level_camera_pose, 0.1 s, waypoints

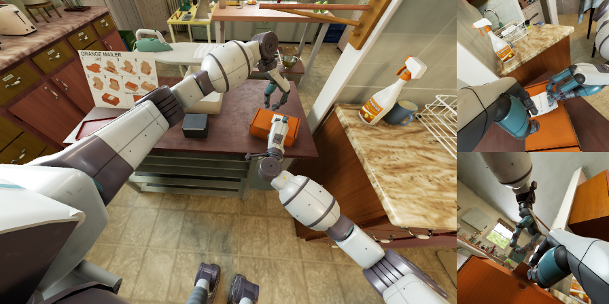R 238 519 523, 34 44 83, 20 -90 39, 0, tips 22 50 152, 29 65 154, 5 66 154. L 208 475 608, -16 99 -6, -98 -15 14, 12, tips 21 -42 153, 29 -74 154, 6 -75 154. Base. Head 18 55. Camera 624, 0 82 57, 100 0 0
R560630381534544583520410539000t500500500i500500500m500500500 L552619402484599494402485514012t500500500i500500500m500500500 B500500500 E500500

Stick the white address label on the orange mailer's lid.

R559630381534544583520410539000t502510497i500488495m501495497 L562622399481598495403482518012t500501500 E501499
